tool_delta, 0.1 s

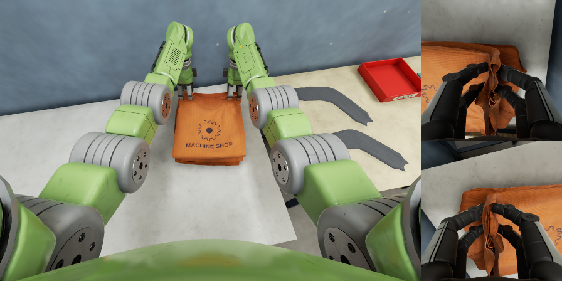R 99 669 551, 0 99 -14, -2 -14 -99, 3, tips 18 -12 146, 18 7 144, -18 7 144, -18 -12 146. L -103 668 554, 0 99 -14, 2 14 99, 4, tips 19 9 145, 18 -11 146, -18 -11 146, -18 7 144. Base. Head 0 63. Camera 779, 0 89 45, 100 0 0

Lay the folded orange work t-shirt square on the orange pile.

R500500500500500500497t500513494i500486493m500486493r500519491 L500500500500500500496t500491496i500519491m500520490r500485494 B500500500
